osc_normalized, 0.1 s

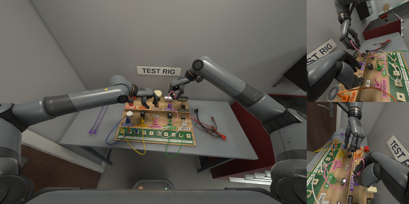R 554 -132 202, -24 -1 -97, 36 93 -10, 2, tips 17 38 123, 24 55 124, 6 58 125, -14 43 56. L 513 13 180, -9 -24 -97, -54 83 -16, 27, tips 17 -25 123, 25 -68 124, 6 -68 125, -13 -40 66. Base. Head 0 49. Camera 130 1 641, 66 0 -75, 0 -100 0

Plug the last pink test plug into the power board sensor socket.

[-0.096, 0.071, -0.028, 0.086, -0.026, -0.053, 1.00, 0.000, 0.000, 0.000, 0.000, 0.000, 0.000, 0.000, 0.000, 0.000, 0.000, 0.000, 0.000, 0.008, 0.121, 0.034, 0.042, 0.034, -0.002, 0.44, 0.000, 0.000, 0.000, 0.000, 0.000, 0.000, 0.000, 0.000, 0.000, 0.000, 0.000, 0.000, 0.000, 0.000, 0.000, 0.000, 0.000]
